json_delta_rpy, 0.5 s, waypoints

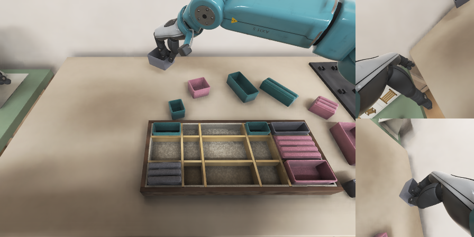R 656 28 93, 22 0 -98, 60 79 13, 0, tips 14 41 124, 20 53 126, 4 54 125. L 456 427 126, 0 0 -100, -100 0 0, 96, tips 15 12 123, 21 -106 124, 4 -106 125. Base. Head 0 54. Camera 203 0 393, 59 0 -81, 0 -100 0

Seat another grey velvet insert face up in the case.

{"right": {"position": {"x": -115.5, "y": -13.4, "z": 15.6}, "rotation": {"roll": 0.0, "pitch": 0.1, "yaw": 15.8}, "thumb": {"thumb_x": 2.7, "thumb_y": 18.5, "thumb_z": -7.8}, "index": {"index_x": -0.4, "index_y": -13.2, "index_z": -5.6}, "middle": {"middle_x": -0.4, "middle_y": -5.5, "middle_z": -2.2}}, "left": {"position": {"x": 0.0, "y": -0.1, "z": -0.2}}, "base": {"forward": 0.0, "left": -0.2, "turn_left": 0.0}}
